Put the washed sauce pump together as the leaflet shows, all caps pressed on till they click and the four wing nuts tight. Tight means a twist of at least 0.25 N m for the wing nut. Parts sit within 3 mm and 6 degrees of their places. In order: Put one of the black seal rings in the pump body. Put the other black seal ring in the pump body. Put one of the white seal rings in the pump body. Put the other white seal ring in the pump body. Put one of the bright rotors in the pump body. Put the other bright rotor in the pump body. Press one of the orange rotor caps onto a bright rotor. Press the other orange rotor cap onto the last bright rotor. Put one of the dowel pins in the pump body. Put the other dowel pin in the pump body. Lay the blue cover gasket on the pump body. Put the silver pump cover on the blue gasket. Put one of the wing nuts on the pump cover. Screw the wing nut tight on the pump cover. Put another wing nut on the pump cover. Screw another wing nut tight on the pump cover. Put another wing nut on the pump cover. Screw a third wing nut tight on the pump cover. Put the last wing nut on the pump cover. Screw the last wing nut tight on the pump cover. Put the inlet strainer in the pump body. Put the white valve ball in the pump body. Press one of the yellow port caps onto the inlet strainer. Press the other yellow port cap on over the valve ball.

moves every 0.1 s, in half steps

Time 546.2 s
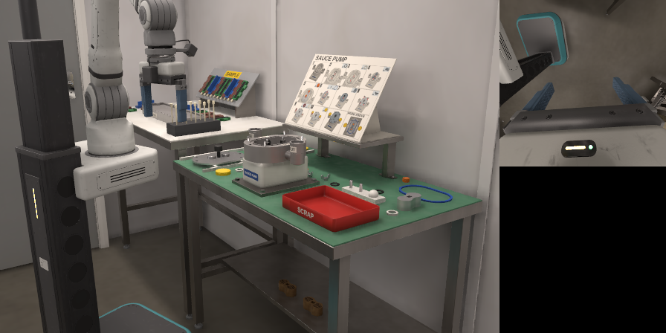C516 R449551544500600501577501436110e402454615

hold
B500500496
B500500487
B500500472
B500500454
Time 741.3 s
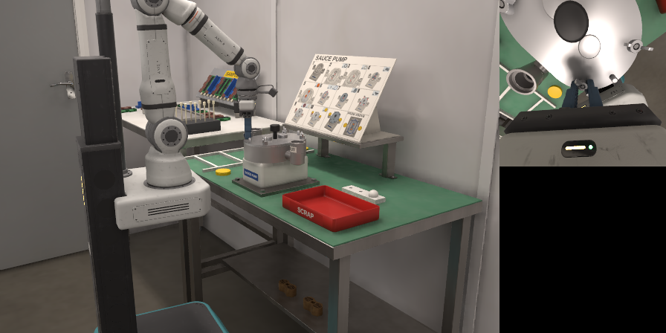C516 R496591665499600499492499400017e427478634

R498500501500522500500
R500500500500498500500
hold
hold
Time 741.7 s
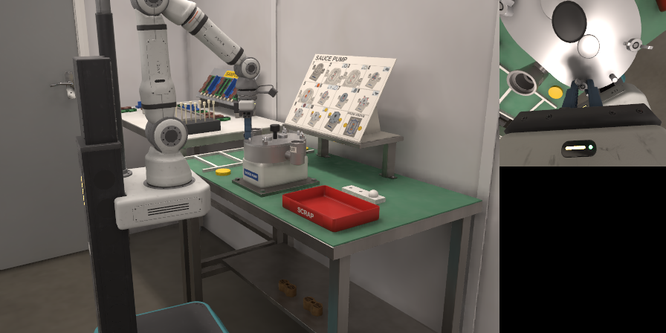C516 R496591665499600500492499400017e427478634

hold
hold
R500500500500500500514
hold
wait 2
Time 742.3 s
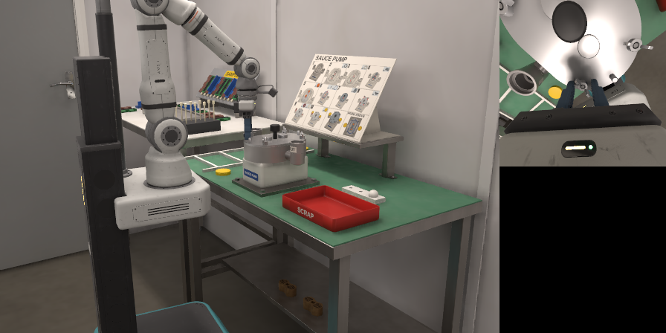C516 R496591665499600500492500400031e427478634

hold
hold
R500482500
R501464502500500500523
R507454514
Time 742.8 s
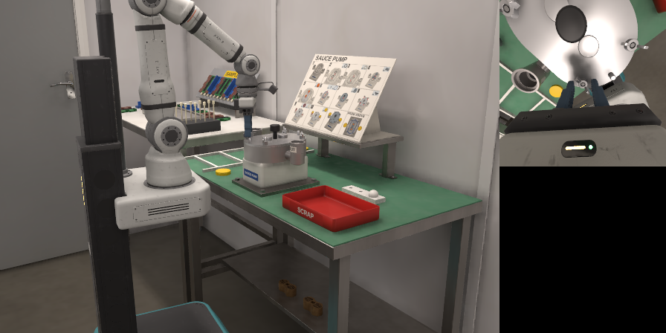C516 R496587665499600500492500400031e425478633

R518458532
R537470561499490496500
R550484586499478492500
R557504601502466487500
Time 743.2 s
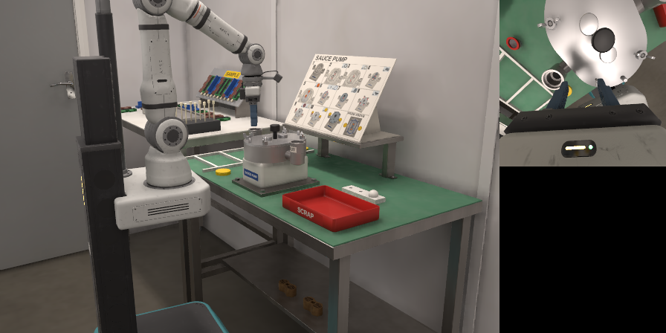C516 R503580677502600499499499400054e431477636

R559522604503454484500
R552542603506448481500
R544560599507446478500
R532576590508450480500
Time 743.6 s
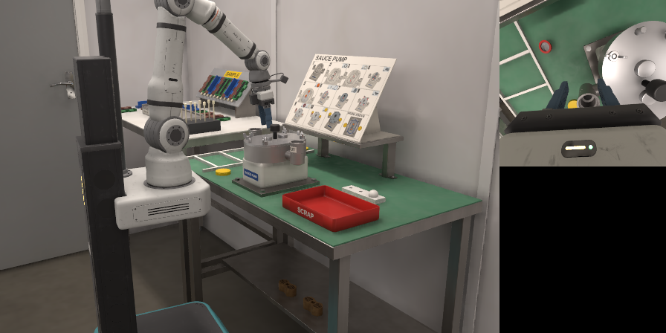C516 R513589698514599505534499406054e445479647

R522586586507458485500
R521588584507474491500
R523584583505488496500
R529576581
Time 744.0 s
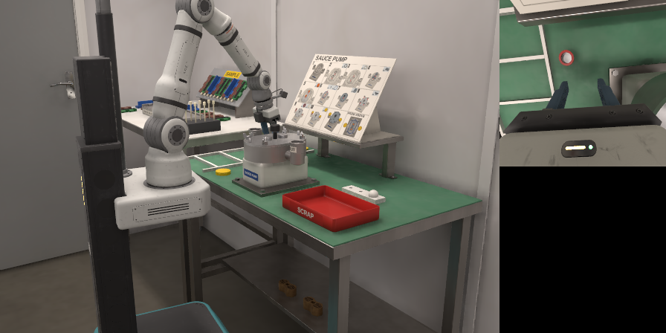C516 R518606716519597512552500415054e459484662

R530566577
R525550559
R518534538
R509518518
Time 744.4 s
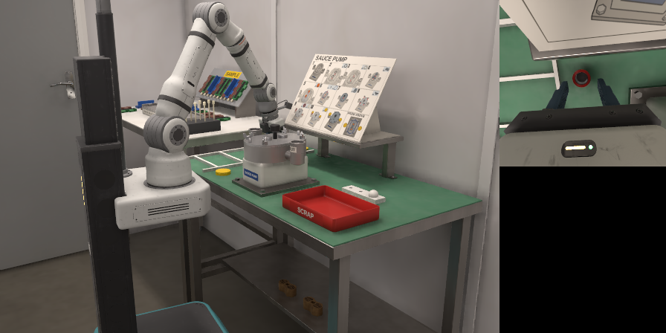C516 R524617729520597512552500415054e468492675

hold
hold
hold
hold
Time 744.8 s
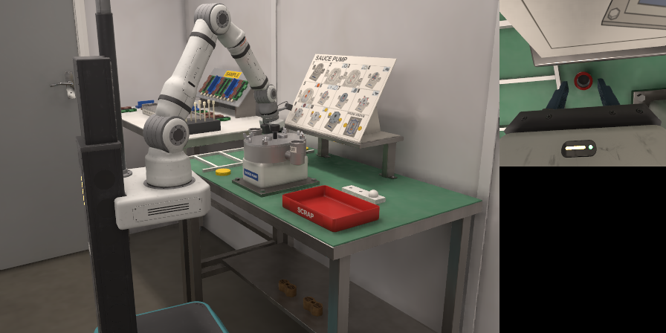C516 R524618729520597512552500415054e469493676

R503516501
R507530502
R508532504
R505522502500500500479
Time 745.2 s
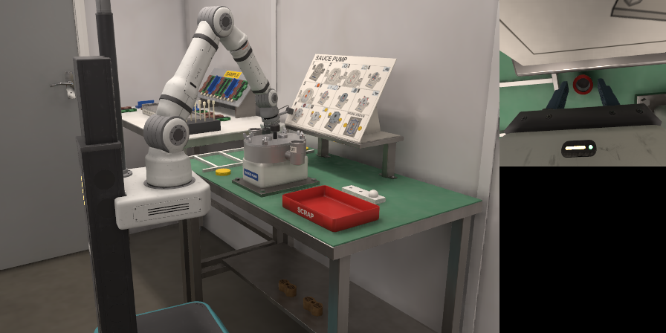C516 R525623730520597512552500415054e472495678

R502510499
hold
hold
hold
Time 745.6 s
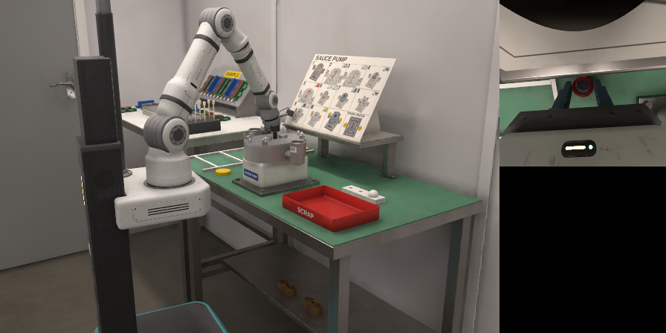C516 R525624730520597512552500415039e472496679

hold
R498496501
R494482494
R488464483500500500490
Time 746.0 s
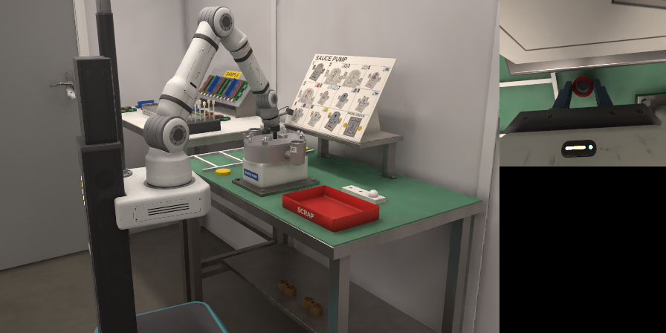C516 R524622729520597512552500415039e471495678

R474442463
R461424446
R459406438
R466392442
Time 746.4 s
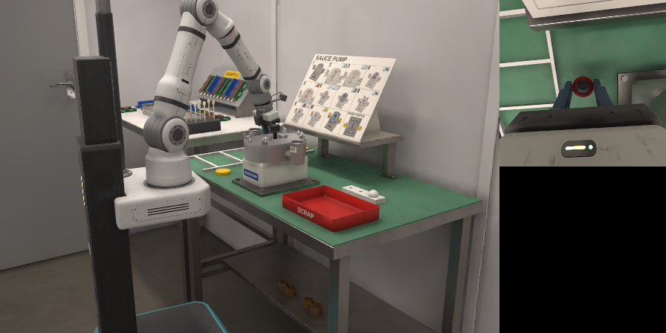C516 R517605718520597513552500415039e460485665

R474386446
R475386443
R467394433
R462410422
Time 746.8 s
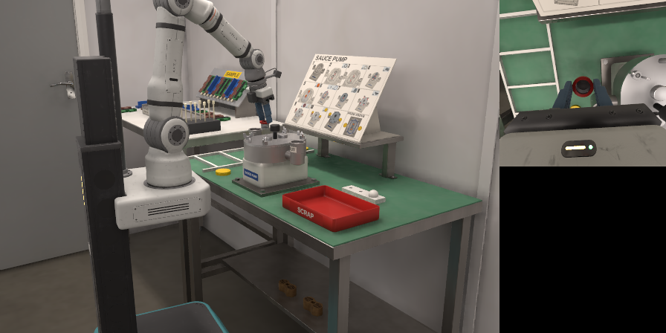C516 R511582705520597513553501415039e442478646

R456442418
R455476423
R468506446
R484520472
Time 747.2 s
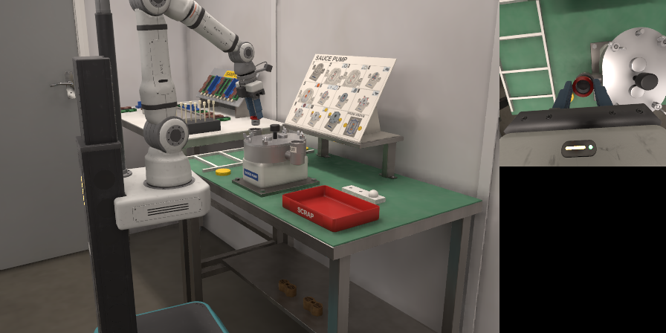C516 R503579692520597513552501415039e428478633

R495518493
hold
R499500498
hold
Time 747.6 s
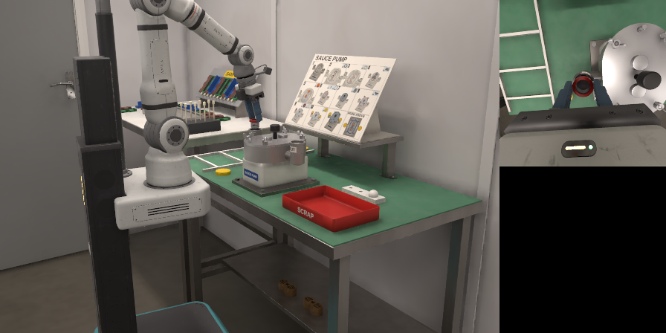C516 R503580691520597512552500415039e428478633

R500502500
R500506500
R500514500
R502524499
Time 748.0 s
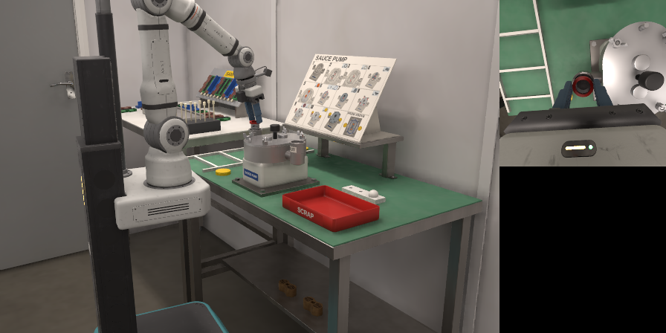C516 R503582691520597512552500415039e428478633

R500528500
R500524500
R500516500
R500510500
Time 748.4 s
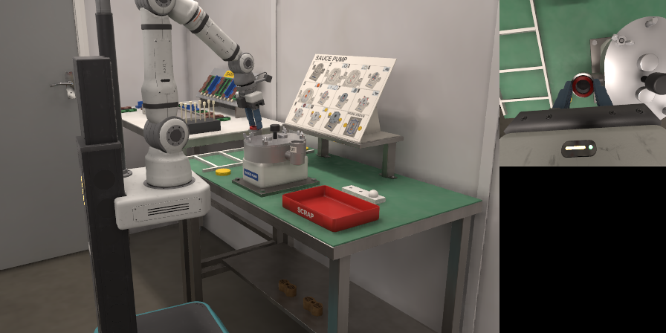C516 R503587691520597512552500415039e431477635

R500504500500500500510
R500500500500500500508
hold
R500500500
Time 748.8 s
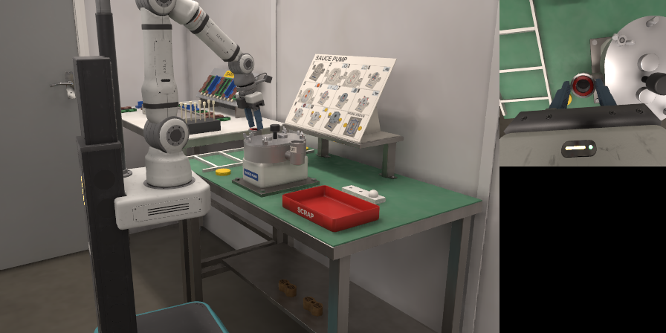C516 R503587691520597512552500415047e431477636

hold
hold
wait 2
R505484496500500500497
R517470489
